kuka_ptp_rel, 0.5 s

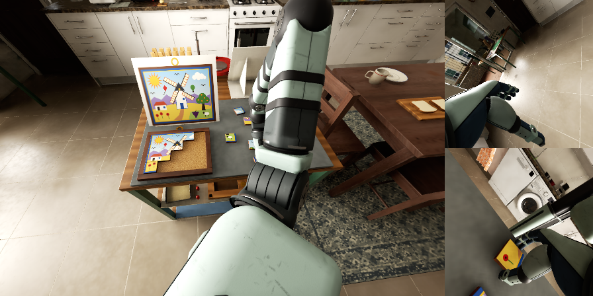R joints 157 37 -45 127 19 -47 160, 153 -412 28, -1 1 -100, -73 68 1, 55, tips 13 5 105, 20 74 106, 5 72 106, -9 34 55. L joints 170 63 37 111 75 -8 -42, 454 378 261, 0 1 -100, -99 -15 0, 81, tips 13 10 103, 18 -89 104, 3 -89 105, -11 -90 102. Torso joints 634. Base. Head -53 55. Camera 96 -59 576, 34 -46 -82, -80 -60 0

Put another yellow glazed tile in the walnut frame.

R: PTP_REL {A1 -0.28, A2 0.21, A3 0.15, A4 -0.33, A5 0.00, A6 -0.04, A7 -0.02}
R: GRIP(31.0)
R: SET_thumb({thumb_x 0.1, thumb_y 11.7, thumb_z -0.9})
R: SET_index({index_x 0.0, index_y -6.0, index_z -0.4})
R: SET_middle({middle_x 0.0, middle_y -4.3, middle_z -0.5})
R: SET_ring({ring_x 0.0, ring_y 0.0, ring_z -3.1})
L: PTP_REL {A1 -0.06, A2 -0.09, A3 0.03, A4 0.00, A5 -0.04, A6 -0.01, A7 0.07}
